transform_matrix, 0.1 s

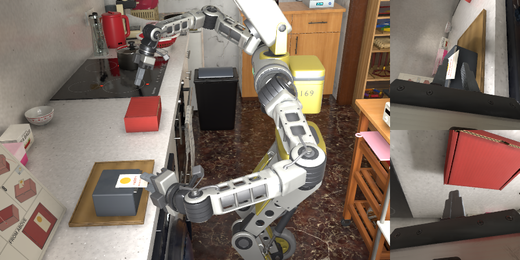R 577 -124 138, 35 22 -91, -53 85 0, 0. L 412 492 85, 73 -66 -17, -24 -2 -97, 28. Base. Camera 174 1309 684, 11 -88 -47, -99 -10 -5
right matrix: -0.773 -0.529 0.349 0.577 -0.483 0.848 0.217 -0.124 -0.411 0.000 -0.912 0.138; gripper: 0.000
left matrix: -0.639 -0.240 0.731 0.412 -0.750 -0.016 -0.661 0.492 0.171 -0.971 -0.170 0.085; gripper: 0.028
base: 0.000 0.000 0.000

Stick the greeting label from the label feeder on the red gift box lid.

right matrix: -0.773 -0.529 0.349 0.577 -0.482 0.849 0.217 -0.124 -0.411 0.000 -0.912 0.137
left matrix: -0.639 -0.240 0.731 0.412 -0.751 -0.016 -0.661 0.492 0.170 -0.971 -0.170 0.085; gripper: 0.000
